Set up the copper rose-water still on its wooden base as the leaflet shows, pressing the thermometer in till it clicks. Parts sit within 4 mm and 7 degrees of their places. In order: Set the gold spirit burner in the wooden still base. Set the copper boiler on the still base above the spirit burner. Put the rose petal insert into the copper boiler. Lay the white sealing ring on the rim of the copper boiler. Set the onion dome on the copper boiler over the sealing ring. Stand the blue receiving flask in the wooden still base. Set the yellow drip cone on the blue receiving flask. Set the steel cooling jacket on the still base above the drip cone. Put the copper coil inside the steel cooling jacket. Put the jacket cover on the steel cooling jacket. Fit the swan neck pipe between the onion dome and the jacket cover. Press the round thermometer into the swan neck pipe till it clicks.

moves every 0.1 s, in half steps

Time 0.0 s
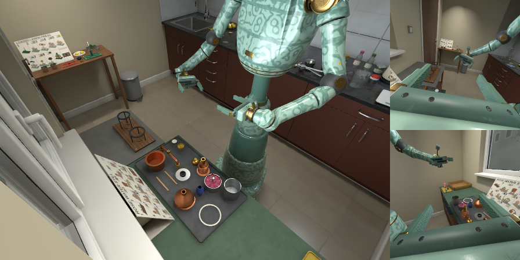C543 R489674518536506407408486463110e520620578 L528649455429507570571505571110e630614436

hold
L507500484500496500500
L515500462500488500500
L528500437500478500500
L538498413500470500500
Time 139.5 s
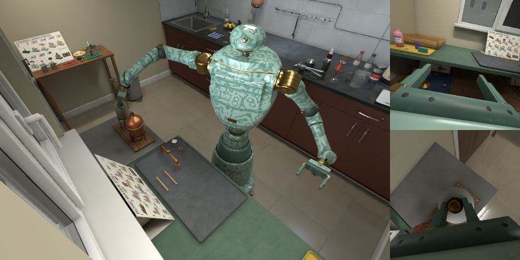C543 R364711536455589496491500600036e438643588 L639744407428508431431505572110e664702505

hold
hold
R500500500500500500516
hold
hold
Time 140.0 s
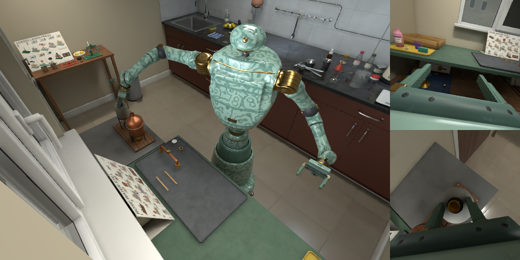C543 R364711536455589496491500600052e438643588 L639744407428508431431505572110e664702505

hold
R503488501
R503466501
R508448488
R519440466502496499500
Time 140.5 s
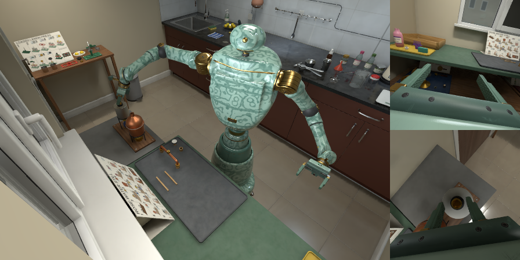C543 R365703534455589496491500600052e439642589 L639744407428508431431505572110e664702505

R533452443501492497500
R547474425501488497500
R558490414501486497500
R561496412501486497500
R564498413500486496494
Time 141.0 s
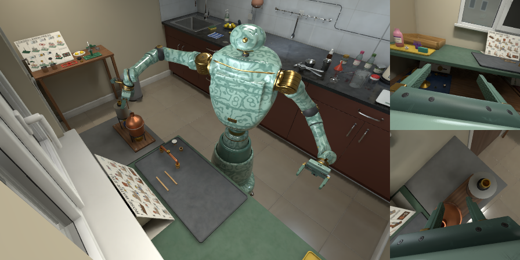C543 R380698513458590492479499598051e436643583 L639744407428508431431505572110e664702505

R566496419500486496500
R568500423500486496494
R572508423500486496500
R574518427501486497500
R572528432501486497500
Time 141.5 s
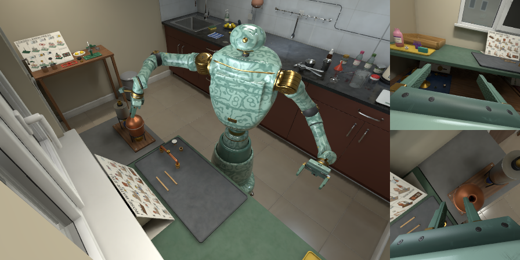C543 R400700492462592488466499594040e431648573 L639744407428508431431505572110e664702505

R573540436500488496500e486514454
R575546439500488496500
R572548445501488497500
R575556450501488497500
R575556452501488497500
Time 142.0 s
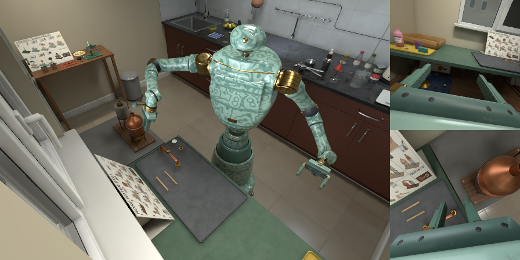C543 R420714477466593485456499590040e428653559 L639744407428508431431505572110e664702505

R575554452498488496500
R577554456498488496500
R580556459501488497500
R577554462501488497500
R574552463501490497500
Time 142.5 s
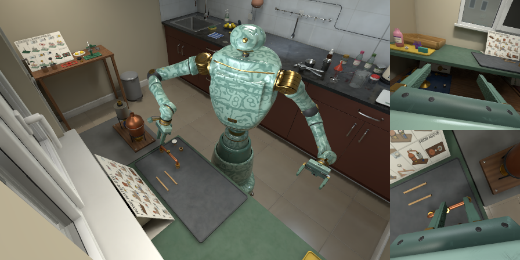C543 R441729466470594482446499584040e429663543 L639744407428508431431505572110e664702505

R563544470499492498500
R547532478499492498500
R528516489
R512506497
hold
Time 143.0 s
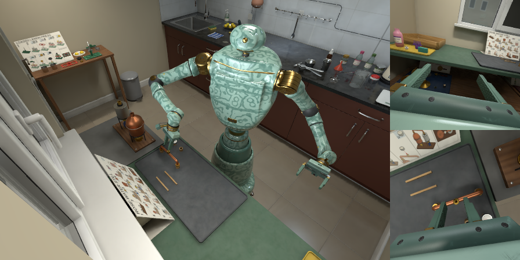C543 R450735462472594481443500582040e431669536 L639744407428508431431505572110e664702505

hold
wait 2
R498520501
R497540499
R500546500
R502542499
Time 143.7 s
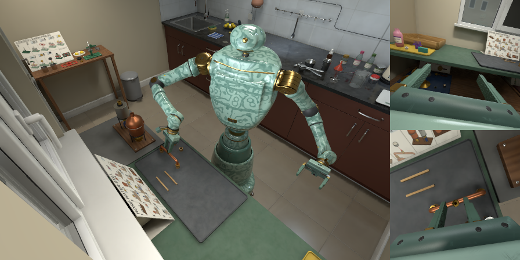C543 R450742462472594481443500582040e433672535 L639744407428508431431505572110e664702505

R500534500
R498522501
R501512502
hold
hold
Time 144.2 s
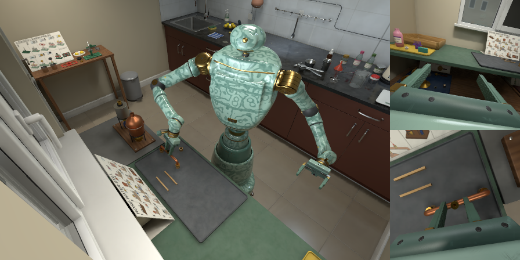C543 R450747462472594480443500582040e434675535 L639744407428508431431505572110e664702505

R500500500500500500473
hold
hold
hold
R500498500500500500493
